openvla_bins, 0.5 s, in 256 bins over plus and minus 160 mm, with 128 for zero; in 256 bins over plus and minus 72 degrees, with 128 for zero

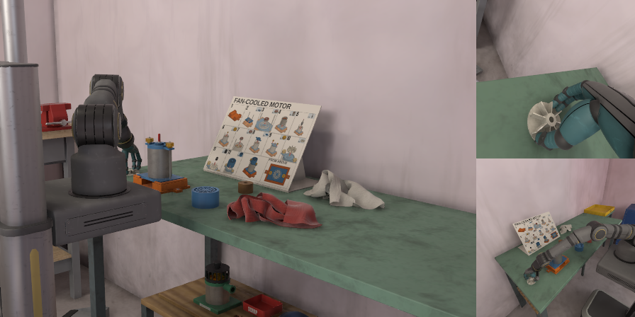R -381 42 2046, -1 98 19, 38 -17 91, 43, tips 13 12 105, 20 66 105, 6 69 105. Base. Camera 463, 1 -98 -20

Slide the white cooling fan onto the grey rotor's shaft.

137 59 109 128 130 129 89 128 128 128 128 128 128 128 128 128 128 128 128
